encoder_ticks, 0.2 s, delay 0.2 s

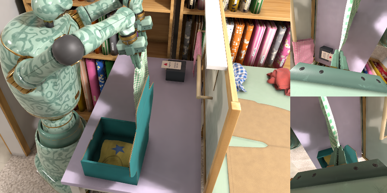R joints 141 18 -106 99 -97 97 -44, 493 -48 317, 25 -2 -97, 97 0 25, 2. L joints 120 38 -80 109 140 -123 26, 490 146 317, 25 -2 -97, -97 -1 -25, 3. Torso joints 250. Base. Camera 675 -936 944, -12 74 -66, 99 17 0
3651,2253,841,3171,941,3147,1544,2,3413,2480,1138,3290,3645,643,2340,3,250,0,0,2048

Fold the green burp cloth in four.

3637,2260,841,3192,943,3140,1562,4,3399,2486,1134,3309,3644,655,2345,5,250,0,0,2048
